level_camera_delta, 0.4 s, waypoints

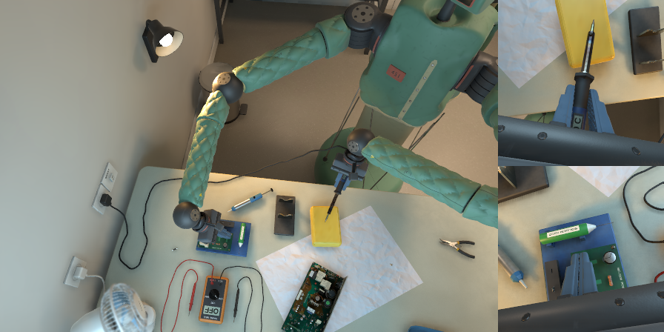R -113 1209 348, 57 82 -9, -15 0 -99, 0. L 301 1118 503, -14 95 -28, -90 0 44, 20. Base. Camera 1257, -2 89 46, 100 3 0

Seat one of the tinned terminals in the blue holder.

R500501500500499500514 L500500500499499500480 B501500500
